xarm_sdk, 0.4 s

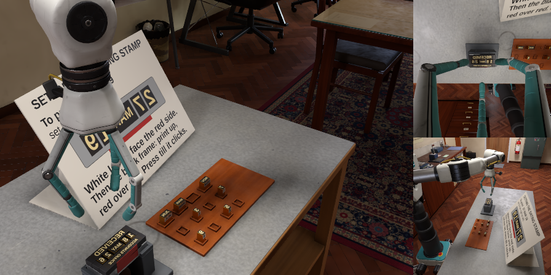R 554 183 197, 0 0 -100, -63 -78 0, 69, tips 0 -41 199, 36 20 199, -36 20 199. Base. Camera 190 571 650, 37 -75 -55, -89 -45 0
arm.set_servo_cartesian([554.3, 182.6, 197.5, 180.0, 0.3, -39.0])
arm.set_gripper_position(337)
arm.move_thumb(0.0, -41.1, 199.1)
arm.move_index(35.7, 20.5, 199.2)
arm.move_middle(-35.6, 20.3, 199.1)
base.move(0.0, 0.0, 0.0)

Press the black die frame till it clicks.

finish()
